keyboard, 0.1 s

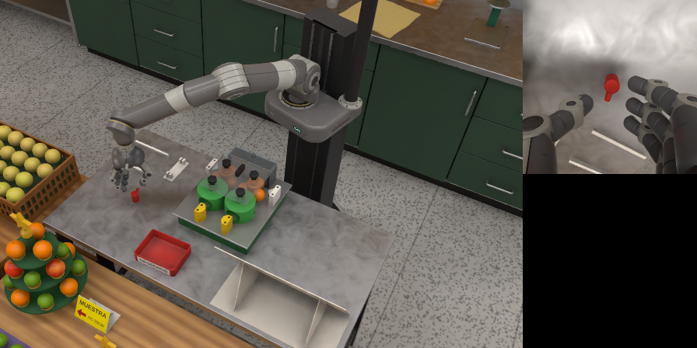R -414 1471 1370, 0 100 0, -100 0 -3, 42, tips 0 -34 176, 30 31 178, 0 32 178, -30 32 178. Base. Camera 1572, 3 72 70, 100 -4 0

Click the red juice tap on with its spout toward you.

> a1 f7 x1
